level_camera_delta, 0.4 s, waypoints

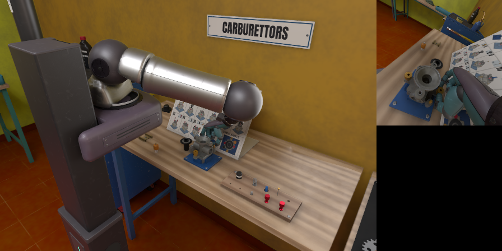R 77 607 920, -15 98 -15, -72 0 70, 5, tips 15 33 106, 19 60 109, 7 45 62, -10 43 56, -22 41 51. Base. Camera 657, -1 48 87, 100 2 0

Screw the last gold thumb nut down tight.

R500500500500500500511t502492500i499509499m500498507r500499504l501498505 B500500500
